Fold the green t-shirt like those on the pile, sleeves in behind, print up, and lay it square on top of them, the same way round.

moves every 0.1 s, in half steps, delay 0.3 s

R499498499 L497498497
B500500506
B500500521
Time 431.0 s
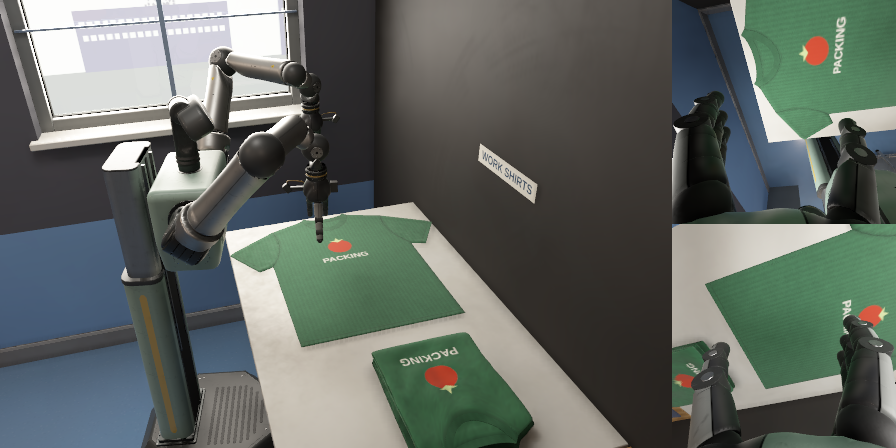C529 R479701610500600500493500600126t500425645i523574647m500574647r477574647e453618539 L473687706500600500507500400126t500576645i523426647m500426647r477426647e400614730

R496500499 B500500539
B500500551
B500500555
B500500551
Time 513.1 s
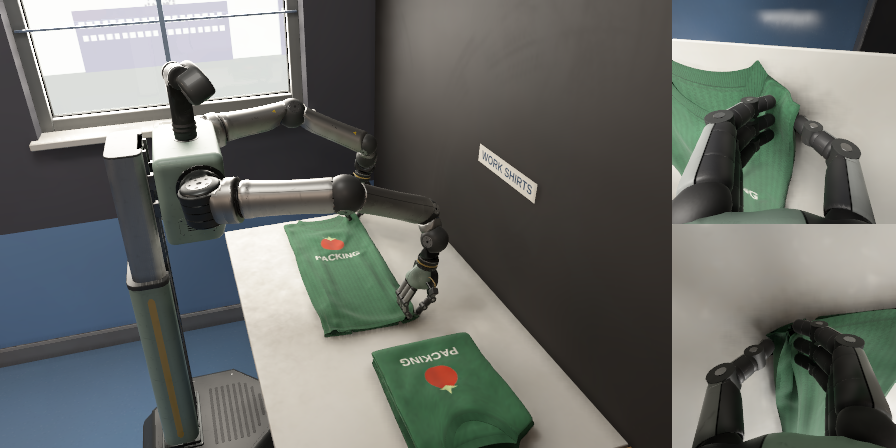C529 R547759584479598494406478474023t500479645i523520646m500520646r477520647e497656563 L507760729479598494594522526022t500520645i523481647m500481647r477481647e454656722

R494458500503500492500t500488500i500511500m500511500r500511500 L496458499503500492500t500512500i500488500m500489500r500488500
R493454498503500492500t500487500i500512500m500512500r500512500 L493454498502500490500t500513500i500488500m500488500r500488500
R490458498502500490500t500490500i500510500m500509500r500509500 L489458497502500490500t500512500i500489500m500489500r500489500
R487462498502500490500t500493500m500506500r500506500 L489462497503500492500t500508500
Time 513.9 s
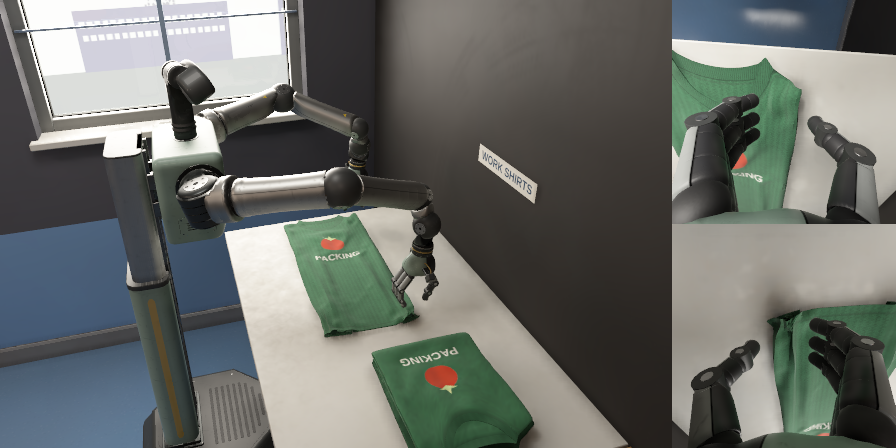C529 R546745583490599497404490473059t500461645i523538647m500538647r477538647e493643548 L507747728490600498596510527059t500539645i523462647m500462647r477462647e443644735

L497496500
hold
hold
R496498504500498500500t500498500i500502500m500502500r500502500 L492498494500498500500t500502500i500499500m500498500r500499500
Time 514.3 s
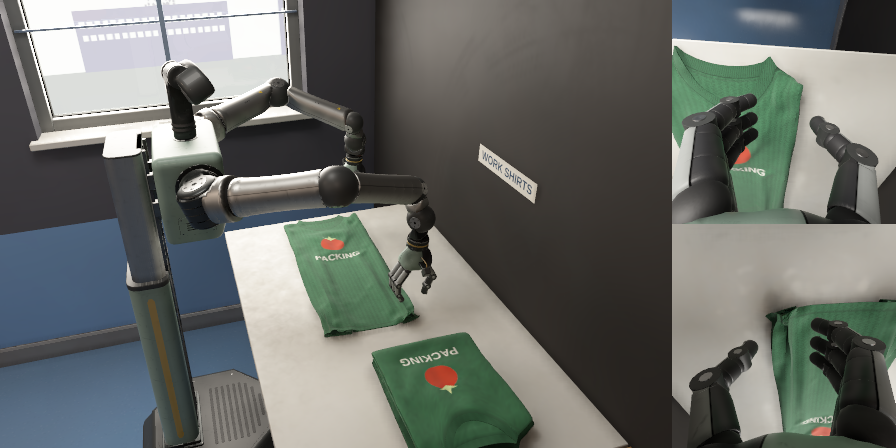C529 R544742583493600498404493473061t500460645i523539647m500538647r477539647e492641545 L506744728493600499596507527061t500540645i523461647m500461647r477461647e441642736

R494496508500496500500t500495500i500505500m500505500r500505500 L486498489500496500500t500505500i500495500m500495500r500495500
R491496520501492499500t500492500i500509500m500509500r500509500 L480496480500492500500t500509500i500492500m500492500r500492500
R488496528501486499500t500489500i500511500m500511500r500511500 L475496469500486500500t500511500i500489500m500489500r500489500
R485496537500482500500t500489500i500510500m500510500r500510500 L467496457501480499500t500511500i500490500m500490500r500490500
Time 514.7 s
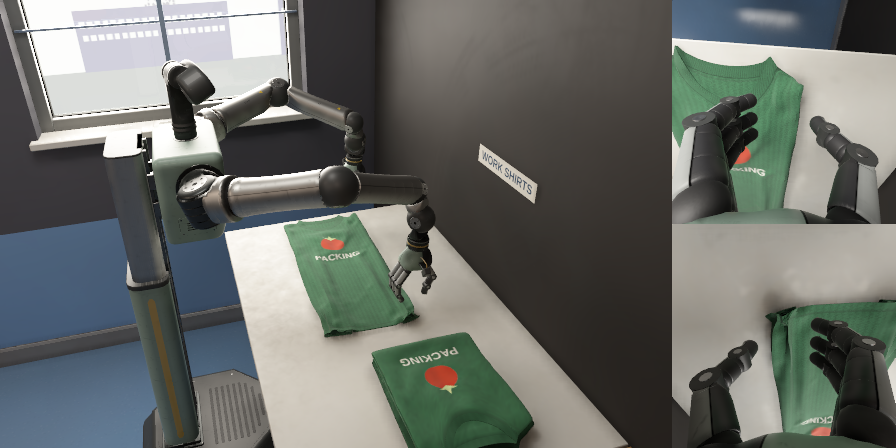C529 R544742584493600498404492472062t500459645i523539647m500539647r477539647e492641546 L505744727493600498596507528063t500541645i523461647m500460647r477461647e441642737

R484494546500478500500i500507500m500507500 L458496446501476499500
R481494558501472499500 L451494436501472499500
R478496563501466499500 L447496429501468499500
R477498565503466500500 L447498423500466500500e499502501
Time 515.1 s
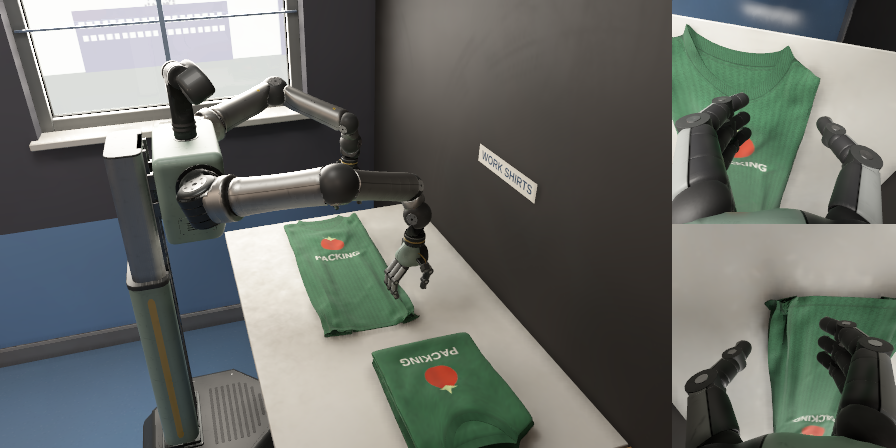C529 R542742590493600498408493462084t500449645i523550647m500550647r477550647e493640549 L499743719494600498592506539084t500551645i523450647m500449647r477450647e437642741

R477500568503466500500r500501500 L449498422501466501500
R477500565501464499500 L453500423503464500500
R477502562501464499500 L456502426501464499500e514500486
R478502563504462499500 L457504424501462499500e520490478
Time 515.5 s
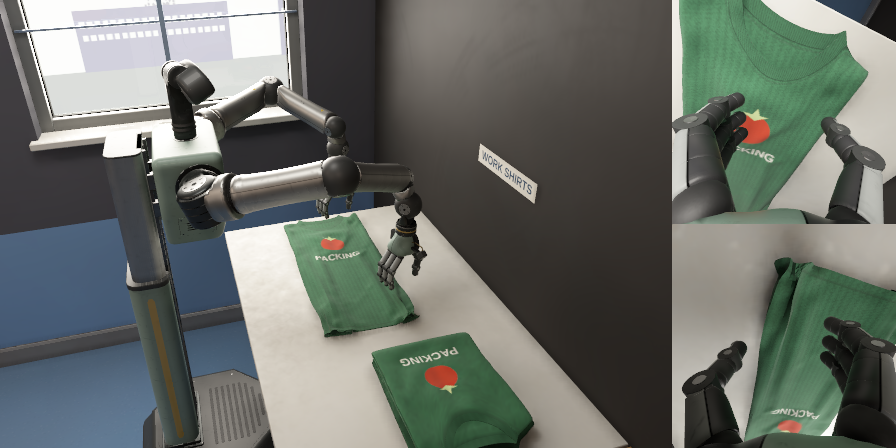C529 R538741604494600498420494440089t500446645i523553647m500553647r477552647e494639558 L489743703495600498580505560089t500554645i523448647m500448647r477448647e435642742

R478504561503464500500e504514541 L461504426501462499500e524494473
R477506559501464499500 L464506426500462500500
R479508556501464499500 L471508430500464500500
R481508555501464499500 L475508432501464499500
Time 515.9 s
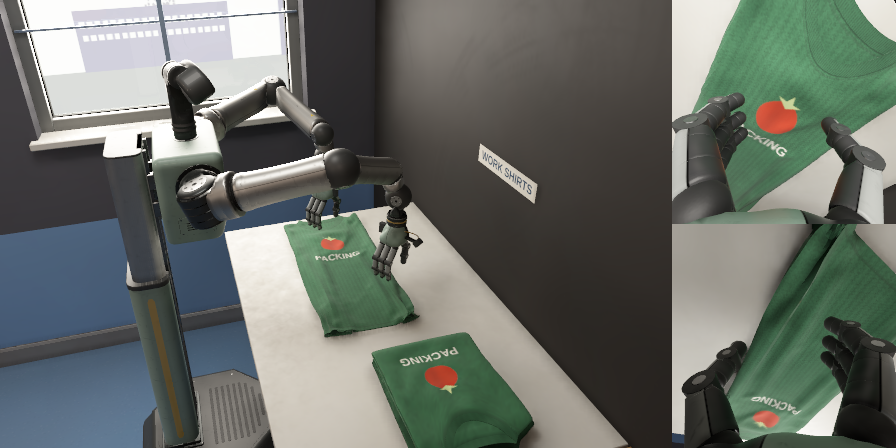C529 R533742618496600498440496420089t500446645i523553647m500553647r477553647e494639566 L480743687497600498561503580089t500554645i523448647m500448647r477448647e439641738

R478510555501464499500 L475510432501464499500
R478510552503464497500 L478512435501464499500
R480512551504464499500 L482514436501464499500
R480514548503464500500 L488514436501464499500e535508447
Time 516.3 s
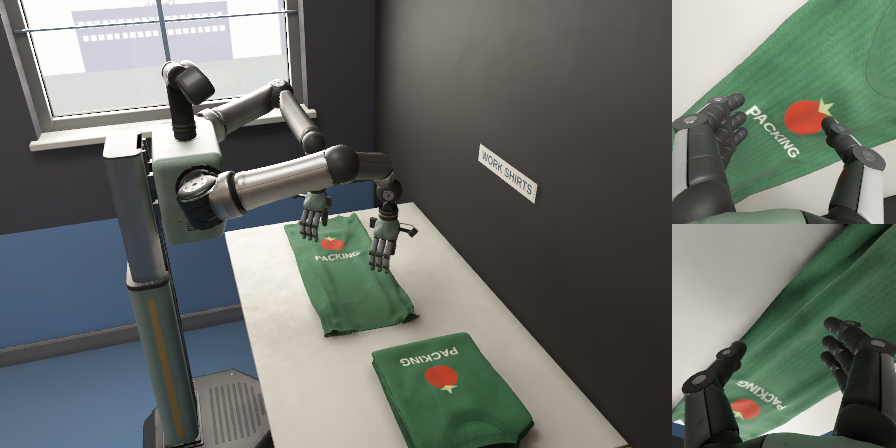C529 R529744631497600497463497407089t500446645i523553647m500553647r477553647e494640576 L474745671498600498537502593089t500554645i523448647m500448647r477448647e446645731

R481516546501464499500 L492516438501462499500e533492440
R482516545501466499500 L495516443501464499500e529498444
R483516539501468499500 L495518446500466500500e525514454
R484516535501470499500 L498518452500470500500
